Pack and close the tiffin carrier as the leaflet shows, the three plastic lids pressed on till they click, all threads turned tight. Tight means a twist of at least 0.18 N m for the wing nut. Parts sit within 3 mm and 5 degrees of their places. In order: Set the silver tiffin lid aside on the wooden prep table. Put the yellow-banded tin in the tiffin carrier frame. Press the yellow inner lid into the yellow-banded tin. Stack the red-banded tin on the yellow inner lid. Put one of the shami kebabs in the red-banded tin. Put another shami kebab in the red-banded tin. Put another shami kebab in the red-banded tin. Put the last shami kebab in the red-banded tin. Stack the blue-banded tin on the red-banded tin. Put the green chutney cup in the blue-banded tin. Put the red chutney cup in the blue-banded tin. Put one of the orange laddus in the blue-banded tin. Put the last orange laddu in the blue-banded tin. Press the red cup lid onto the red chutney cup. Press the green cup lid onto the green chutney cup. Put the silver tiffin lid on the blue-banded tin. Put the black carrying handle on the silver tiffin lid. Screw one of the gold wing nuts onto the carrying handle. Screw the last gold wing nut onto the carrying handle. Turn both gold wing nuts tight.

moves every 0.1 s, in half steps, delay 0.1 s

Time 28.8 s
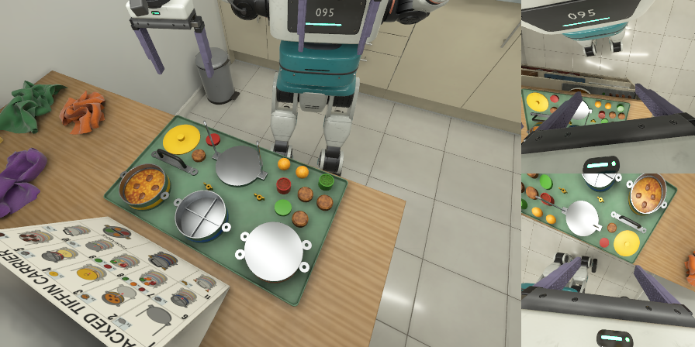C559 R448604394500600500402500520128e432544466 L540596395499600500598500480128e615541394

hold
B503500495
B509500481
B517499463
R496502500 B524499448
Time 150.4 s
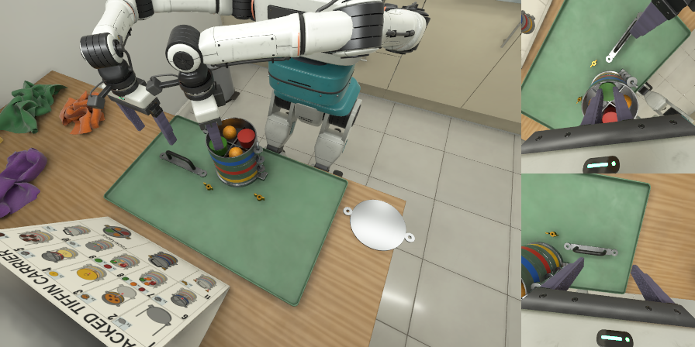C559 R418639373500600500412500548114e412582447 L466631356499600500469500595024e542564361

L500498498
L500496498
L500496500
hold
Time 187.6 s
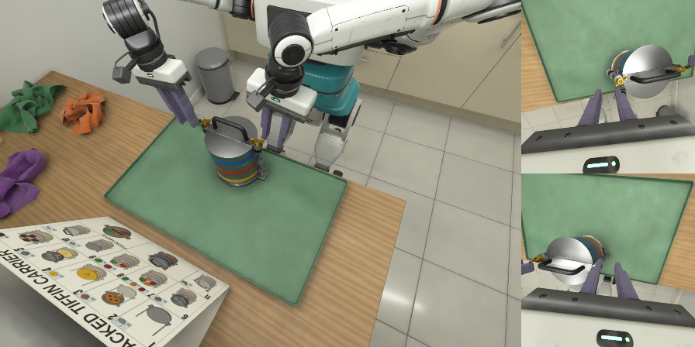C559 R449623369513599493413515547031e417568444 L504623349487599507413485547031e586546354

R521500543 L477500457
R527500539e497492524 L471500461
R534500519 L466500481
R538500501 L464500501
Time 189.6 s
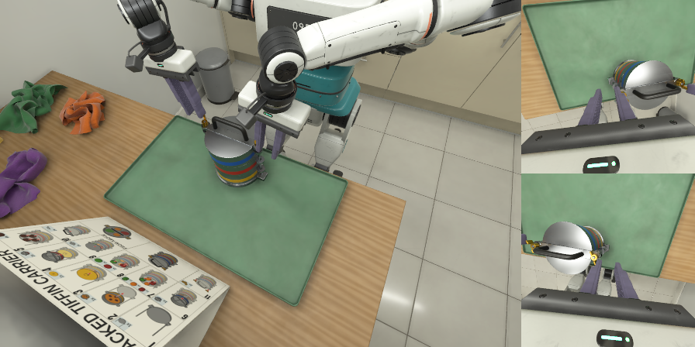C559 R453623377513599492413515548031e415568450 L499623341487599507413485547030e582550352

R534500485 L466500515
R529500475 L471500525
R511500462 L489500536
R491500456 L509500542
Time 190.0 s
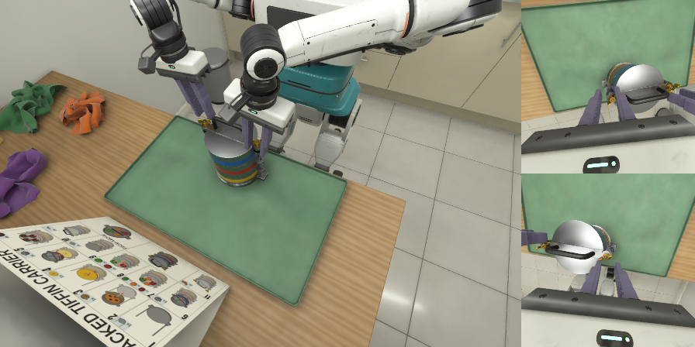C559 R459623373513599493413514547031e417566446 L493623345487599507413485547030e575550353

R479500457 L523500545e524478513
R471500463 L529500539
R466502481 L534500519
R464502499 L536500501
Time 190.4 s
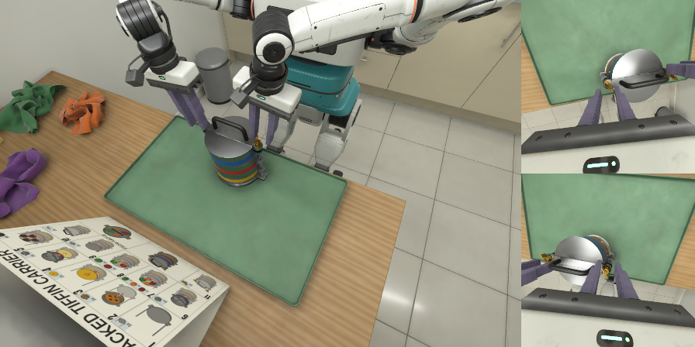C559 R456623366513599493413515547031e419567440 L496623352487599506413485547031e579546355

R466502515 L534500485
R471500527e487498532 L529500473
R489500536 L511502462
R509500542 L491502458
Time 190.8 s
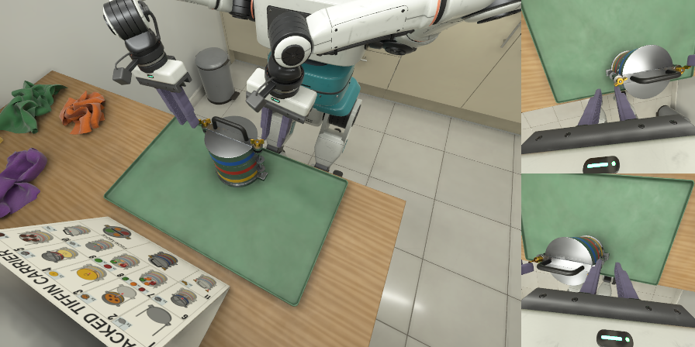C559 R448623369513599493413515547031e417568444 L504623349487599507413485547031e586546354

R523500543 L479502457
R529500539 L471500461
R533500521 L466500481
R536500501 L464500499
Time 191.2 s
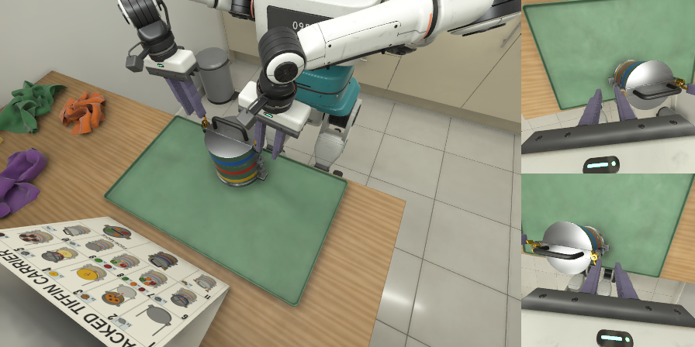C559 R452624376513599492413515547031e415568450 L500624341487599507413485547031e582550352

R536500485 L466500515
R531500475 L471500525
R511500462 L489500536
R493500460500500500483e515494470 L507500540500500500484
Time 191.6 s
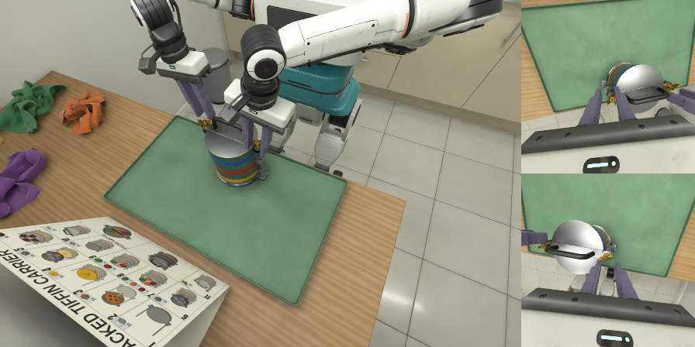C559 R459624373513599493413514547031e417567446 L493624345487599507413485547030e575550352

R493498472 L507498528
R498494488500506500500 L502496512500506500500
R500496498504534498500 L500496502496534502500e502502496
R500498498508566496497 L500498500492564506500
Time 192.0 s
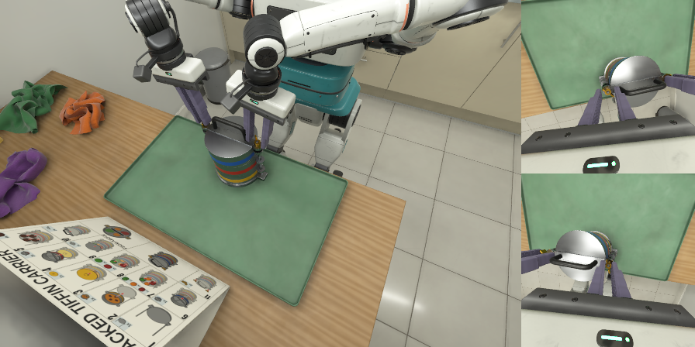C559 R459623369513599493415514552014e419566441 L494623349487599507415486551022e576548354

R500500500510580494500 L500500500490580506500
R500500500510584494500 L500500500490582506497
R500498500510584492500e508480508 L500500500490582506500
R502500500510584492500 L500500500490582506500
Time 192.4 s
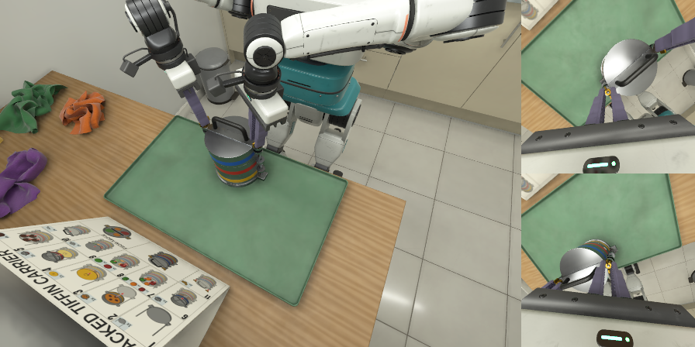C559 R458623368512599493459511591013e420563442 L493623349487599507458489590014e577552351

R502500500510584494500 L500500500490584506500e502518488
R502500498510584494500 L500500500492584506493
R502500498510584494493 L500502500492582506497
R500500498510578494497e510482504 L500502500490578506504
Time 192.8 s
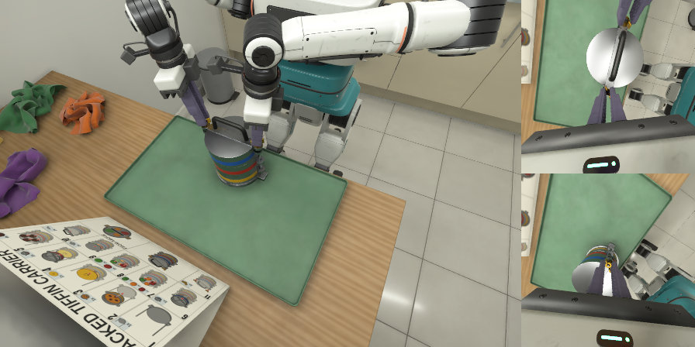C559 R458623369512599493513505599015e422559443 L493623350487599507511494599010e577556348

R500500498506550494500 L500502500494550506500
hold
L500500498500504500500
hold
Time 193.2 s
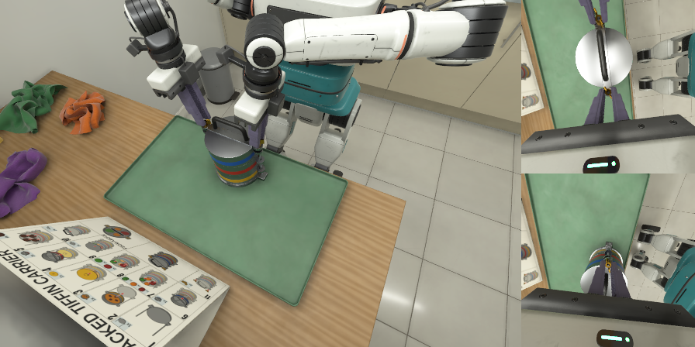C559 R459623369513599494548499588013e423557444 L493623350487599507546500589016e578559346

L500500498500502500497
hold
L500500500500500500500
hold
hold
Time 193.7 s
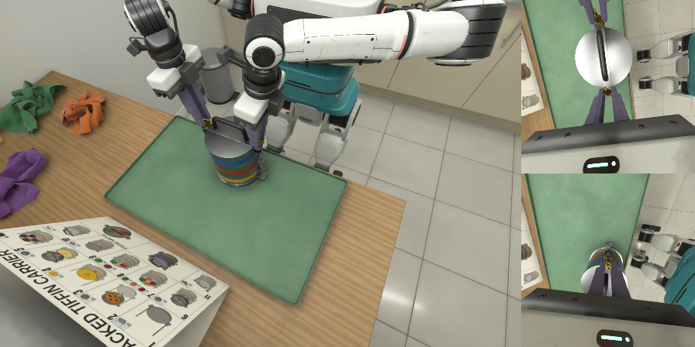C559 R459623369513599494548499588014e423557444 L493623350487599507546500589016e577559346

R500500500500500500500 L500500500500500500500
hold
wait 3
L500502498500504500500
R500502498498502500500
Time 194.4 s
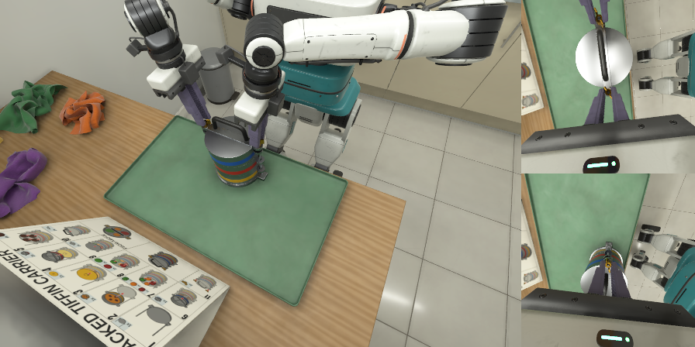C559 R459623369513599494547499588014e423557444 L493623350487599507545500589016e577559346

L502502498500504500500
hold
L502502498500502500497
hold
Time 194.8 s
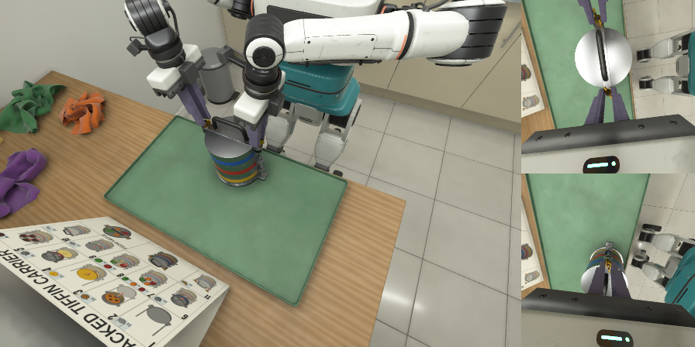C559 R459623369513599493548500588014e423557444 L493623350486599507547500588016e578559346

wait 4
R500502498504530498500 L502502498498518500500
R500502498508558496500 L502502498496534502500
R500500498508570496500 L500502498496540502500
R500500498508566496500e512480504 L500502500496540502500
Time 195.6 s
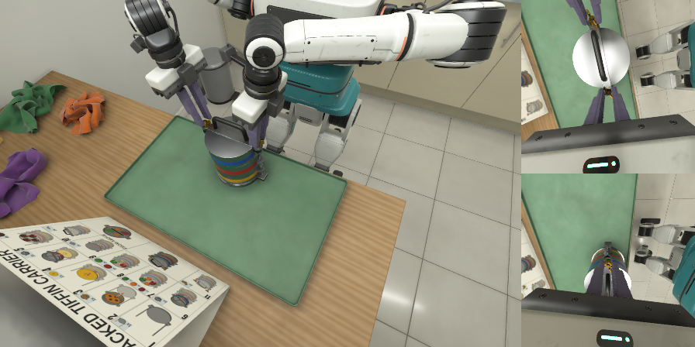C559 R459623369513599493564497577018e424556444 L494623349487599507556502583019e578560345

R500500496504544496500 L500502500498526502493
R498500496500520498492 L500502502500512500500
R498500496
hold
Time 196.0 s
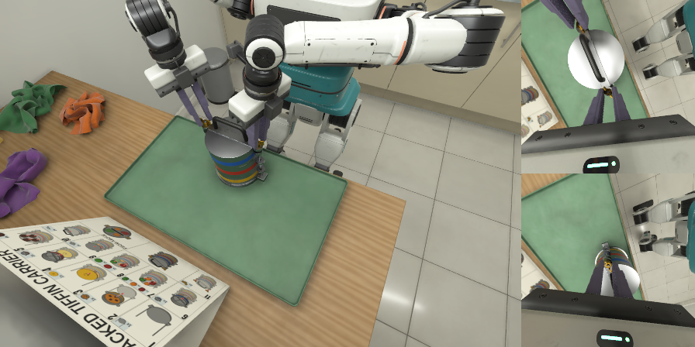C559 R459623369513599494583492555019e425553444 L494623349487599507569504572019e577561345

hold
hold
R500500500500500500500
hold
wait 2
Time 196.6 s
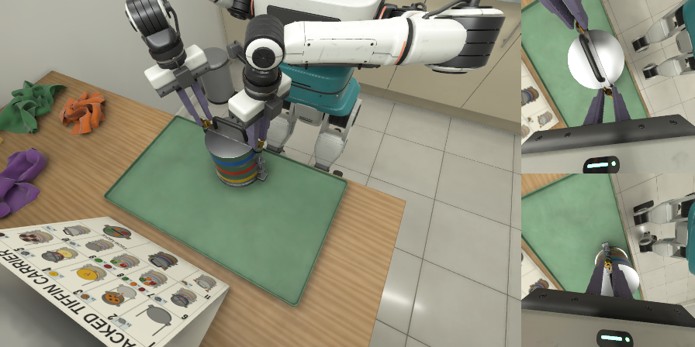C559 R459623369513599494583493556019e425554444 L494623349487599507570504572019e577561345

R498500498500494500510 L500502502500490500510
R498498498500482500500 L500500502500476500500
R498492498500478500503 L500494502500474500503
R500482500500480500500 L500482502502480500500
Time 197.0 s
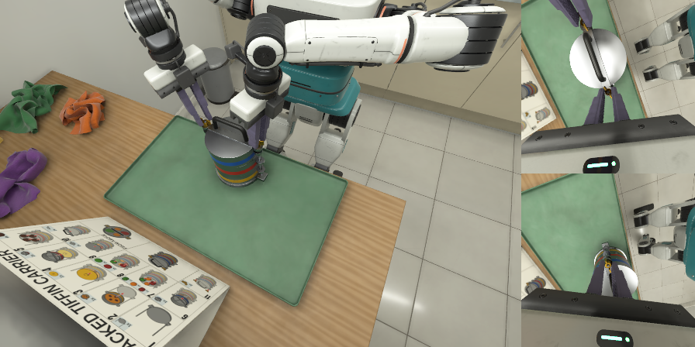C559 R459623369514599495579492561022e425554444 L494623349486599505562505578016e578560345

R498462504500488500500 L504462498500488498500
R492446508500496502531 L512446496500496498531
R471444529502500506500 L540444493498500494500
R451450551504500512500e497480546 L570450486496500488500
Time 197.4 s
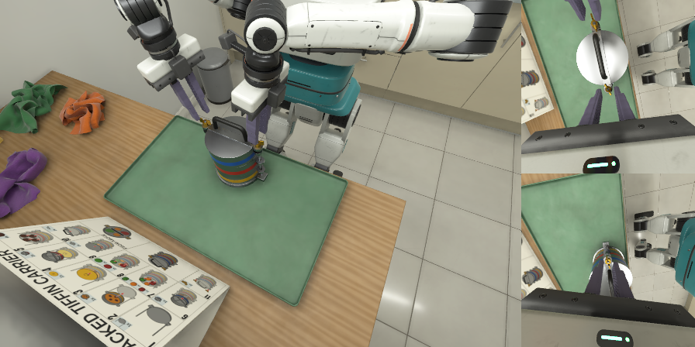C559 R458615370514599496572493569021e426553444 L495616349486599504555504584029e578557347

R438456564504500516500e495482556 L588456484496500484500
R436462566506500516500e493488556 L590460484496500484500
R451472553506500512500 L570472486496500488500
R469484533504500508500 L544482491496500492500
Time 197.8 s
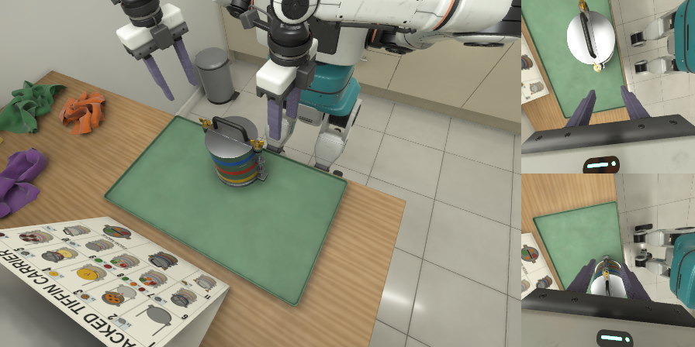C559 R446605382504600498573499569060e424550455 L512606346496600502555501584060e588553348

R484494514 L522492495498500494500
R494498504
hold
hold
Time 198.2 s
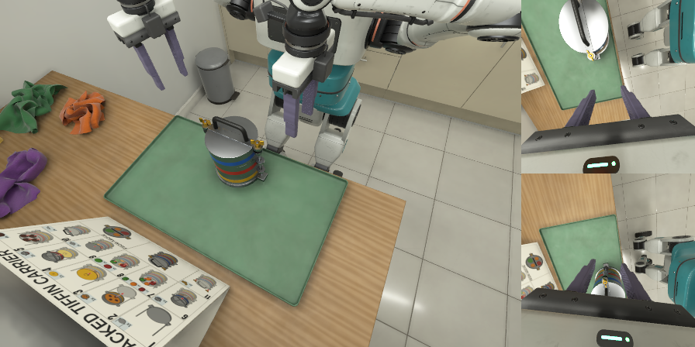C559 R441603387500600500573500569060e423550459 L518603345500600500555500584060e591552349

hold
hold
hold
hold
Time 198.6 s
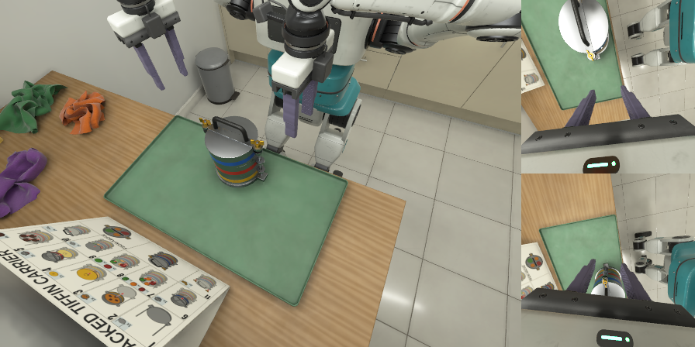C559 R441603387500600500573500569060e424550459 L518603345500600500555500584060e591552349

hold
hold
hold
hold
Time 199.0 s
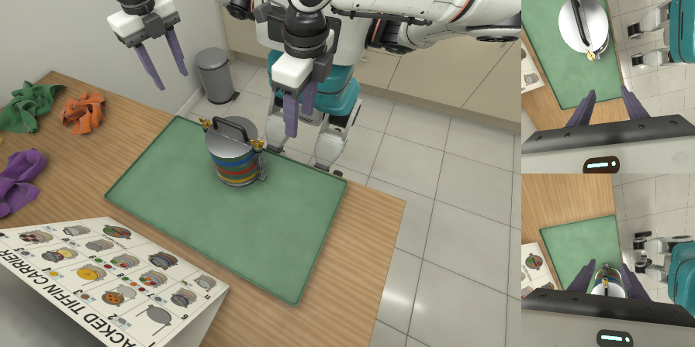C559 R441603386500600500573500569060e424550458 L518603345500600500555500584060e591552349

done
